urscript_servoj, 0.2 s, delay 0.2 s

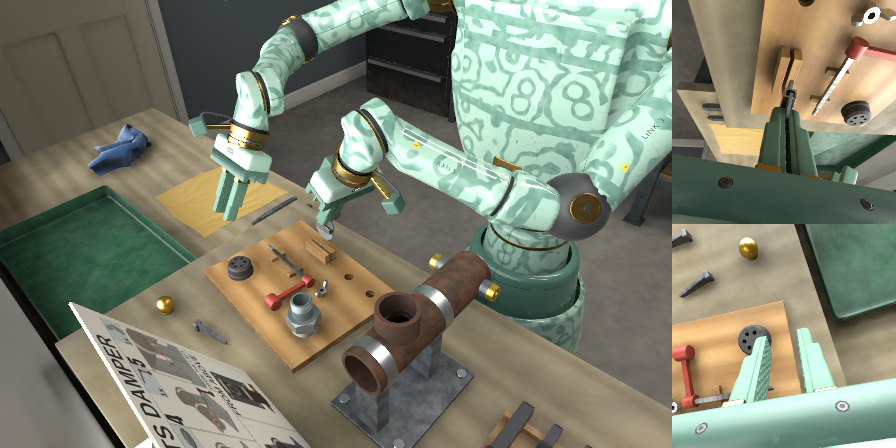R joints 66 47 -65 98 72 -86 75, 599 -267 114, 50 0 -86, -3 -100 -1, 26. L joints 55 -5 -53 81 76 -104 2, 480 -136 106, 11 -45 -89, 99 -1 12, 1. Torso joints 320. Base. Camera 885 397 609, -49 -62 -62, -75 66 -5
servoj([1.1550, 0.8207, -1.1387, 1.7068, 1.2561, -1.5038, 1.3099]) # right
rq_move(195) # right
servoj([0.9581, -0.0960, -0.9285, 1.4182, 1.3344, -1.8128, 0.0364]) # left
rq_move(252) # left
set_torso([0.320])
set_base([0.000, 0.000, 0.0000])

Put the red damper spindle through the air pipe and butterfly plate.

servoj([1.1290, 0.6702, -1.1917, 1.7654, 1.1853, -1.6119, 1.5221]) # right
servoj([0.6084, 0.3149, -1.0792, 2.0824, 0.5563, -1.4449, -0.0221]) # left
rq_move(255) # left
set_base([0.000, 0.000, 0.0002])
